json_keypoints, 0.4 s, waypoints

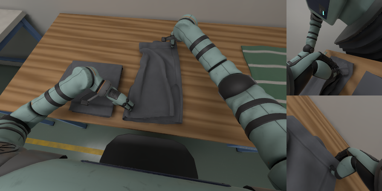R 692 -64 821, 0 0 -100, 100 9 0, 3, tips 14 37 99, 17 49 102, 4 56 102. L 298 106 830, -10 -36 -93, 24 90 -37, 0, tips 14 -38 103, 18 -49 106, 4 -44 104. Base. Head 8 55. Camera 152 11 1301, 41 8 -91, 14 -99 -2
{"right": {"points": [692.0, -63.6, 940.9, 680.4, -64.8, 820.9, 703.7, -62.8, 820.9], "thumb": [14.2, 36.6, 98.7], "index": [17.0, 49.4, 101.7], "middle": [3.7, 55.8, 102.3]}, "left": {"points": [309.9, 149.2, 941.5, 300.5, 115.4, 826.3, 295.6, 97.5, 833.7], "thumb": [14.0, -37.9, 102.6], "index": [18.0, -48.9, 106.1], "middle": [3.8, -44.4, 104.0]}, "base": [0.0, 0.0, 0.000], "head": [0.140, 0.962]}

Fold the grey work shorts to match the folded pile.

{"right": {"points": [688.1, -63.9, 940.5, 676.7, -65.1, 820.6, 699.5, -63.0, 820.5], "thumb": [13.1, 33.7, 101.7], "index": [17.0, 46.7, 102.6], "middle": [3.6, 52.5, 103.7]}, "left": {"points": [309.9, 149.3, 941.4, 300.5, 115.4, 826.3, 295.6, 97.5, 833.7], "thumb": [16.6, -62.3, 88.4], "index": [16.1, -24.9, 94.1], "middle": [4.1, -37.1, 99.7]}, "base": [0.0, 0.2, 0.000]}
